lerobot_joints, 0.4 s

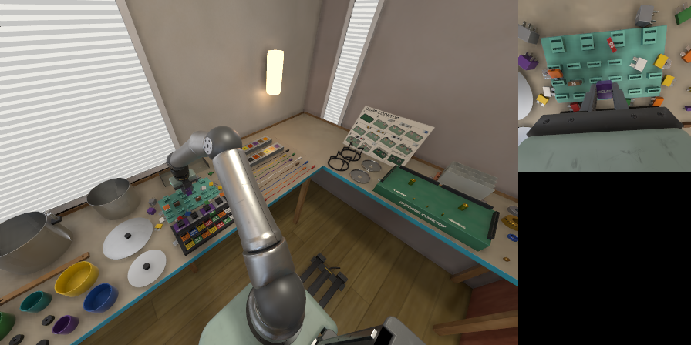R joints 18 53 28 83 -33 42 22, 685 -2 94, 18 0 -98, 0 -100 0, 26. Torso joints 536. Base. Camera -5 97 773, 56 -47 -68, -65 -76 0
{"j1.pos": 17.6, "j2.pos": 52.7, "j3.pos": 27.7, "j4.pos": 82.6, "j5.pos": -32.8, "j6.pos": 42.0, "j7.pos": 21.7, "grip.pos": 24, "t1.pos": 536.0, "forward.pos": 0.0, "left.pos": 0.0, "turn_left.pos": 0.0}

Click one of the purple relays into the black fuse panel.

{"j1.pos": 23.8, "j2.pos": 42.3, "j3.pos": 26.5, "j4.pos": 104.7, "j5.pos": -35.0, "j6.pos": 30.5, "j7.pos": 24.6, "grip.pos": 0, "t1.pos": 536.0, "forward.pos": 0.0, "left.pos": 0.0, "turn_left.pos": 0.0}
